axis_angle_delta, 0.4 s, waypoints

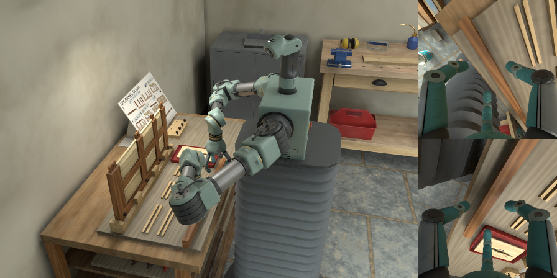R 325 -94 913, 0 0 -100, 100 -2 0, 72, tips 0 -44 147, 38 22 146, -38 22 147. L 322 245 940, 0 0 -100, 100 -2 0, 76, tips 0 46 147, 40 -23 147, -39 -23 147. Base. Camera -71 1362 2012, 24 -81 -53, -96 -27 -3

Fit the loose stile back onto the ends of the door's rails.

right position: 0.0 0.0 0.0; gripper: 7.1; thumb: 0.0 0.0 0.1; index: 0.0 0.0 0.0; middle: 0.0 -0.1 0.0
left position: -0.1 0.0 -3.0; rotation: -0.30 -0.89 -0.36 0.1; thumb: 0.0 0.0 0.0; index: 0.0 0.0 0.0; middle: 0.0 0.0 0.0
base: 0.0 0.0 0.0
